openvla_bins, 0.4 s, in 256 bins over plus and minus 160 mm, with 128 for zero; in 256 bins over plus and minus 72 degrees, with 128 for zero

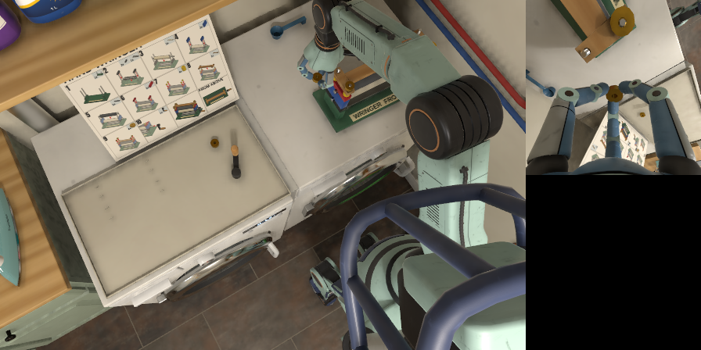R 144 -258 1035, -1 29 96, -60 77 -23, 19, tips 0 -16 145, 16 8 146, -16 9 146. Base. Camera 1125, 0 -29 -96

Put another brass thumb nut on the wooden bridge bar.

164 108 123 129 126 121 7 128 128 128 128 128 128 128 128 128 128 128 128
